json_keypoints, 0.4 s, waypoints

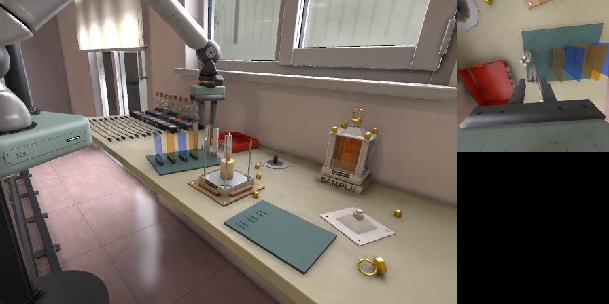R 430 399 867, 0 0 -100, -69 -72 0, 30. Base. Camera 715 -400 1052, -23 91 -33, 96 26 5
{"arm": {"points": [430.0, 398.3, 986.8, 447.4, 416.8, 866.9, 412.5, 380.6, 866.8]}, "base": [0.0, 0.0, 0.000]}

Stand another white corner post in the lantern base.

{"arm": {"points": [430.1, 398.3, 960.7, 447.3, 417.0, 840.7, 413.0, 380.3, 840.6]}, "base": [-0.1, 0.1, 0.000]}
